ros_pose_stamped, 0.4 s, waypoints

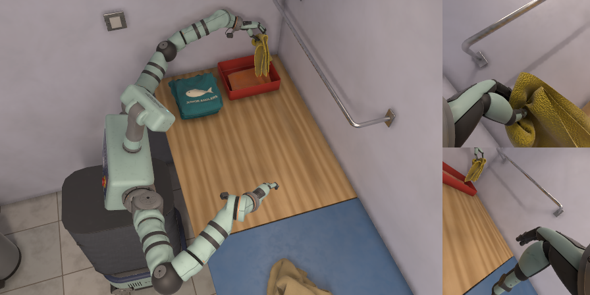R 534 -282 1043, 30 17 -94, 82 46 34, 81, tips 12 -10 103, 18 89 104, 3 89 106. L 736 489 1076, 49 -25 -84, -86 2 -51, 9, tips 15 -32 104, 18 -53 105, 3 -53 105. Base. Camera 249 -884 2265, 12 56 -82, 98 -22 0
right_pose: {position: {x: 0.5340, y: -0.2818, z: 1.0427}, orientation: {x: 0.498, y: 0.850, z: 0.151, w: 0.088}}
right_gripper: {position: 0.0806}
right_thumb: {thumb_x: 0.0125, thumb_y: -0.0104, thumb_z: 0.1033}
right_index: {index_x: 0.0182, index_y: 0.0889, index_z: 0.1043}
right_middle: {middle_x: 0.0034, middle_y: 0.0893, middle_z: 0.1055}
left_pose: {position: {x: 0.7365, y: 0.4888, z: 1.0761}, orientation: {x: -0.644, y: 0.709, z: -0.269, w: 0.099}}
left_gripper: {position: 0.0085}
left_thumb: {thumb_x: 0.0155, thumb_y: -0.0316, thumb_z: 0.1039}
left_index: {index_x: 0.0176, index_y: -0.0525, index_z: 0.1048}
left_middle: {middle_x: 0.0034, middle_y: -0.0530, middle_z: 0.1050}
base: {forward: 0.0000, left: 0.0000, turn_left: 0.000}

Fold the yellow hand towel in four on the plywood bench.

right_pose: {position: {x: 0.5336, y: -0.2821, z: 1.0428}, orientation: {x: 0.498, y: 0.849, z: 0.152, w: 0.088}}
right_thumb: {thumb_x: 0.0126, thumb_y: -0.0098, thumb_z: 0.1041}
right_index: {index_x: 0.0181, index_y: 0.0883, index_z: 0.1042}
right_middle: {middle_x: 0.0031, middle_y: 0.0890, middle_z: 0.1055}
left_pose: {position: {x: 0.7261, y: 0.4586, z: 1.0921}, orientation: {x: -0.651, y: 0.712, z: -0.240, w: 0.112}}
left_gripper: {position: 0.0000}
left_thumb: {thumb_x: 0.0157, thumb_y: -0.0529, thumb_z: 0.0939}
left_index: {index_x: 0.0174, index_y: -0.0385, index_z: 0.0994}
left_middle: {middle_x: 0.0042, middle_y: -0.0451, middle_z: 0.1016}
base: {forward: 0.0000, left: -0.0002, turn_left: 0.000}
